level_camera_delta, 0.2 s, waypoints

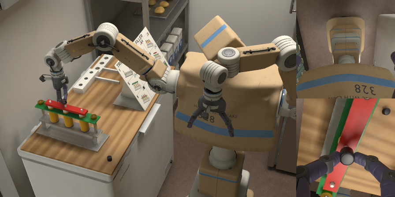R -450 1144 1438, 0 100 0, 12 0 99, 14, tips 0 -13 145, 0 17 146. L 168 955 1009, 0 100 0, -93 0 36, 126, tips 0 75 146, 0 -74 147. Base. Camera 1390, -3 63 78, 100 5 0

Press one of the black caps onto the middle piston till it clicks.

R500506500499499500486t500531481i500455468 L501500500500500500500 B501500500
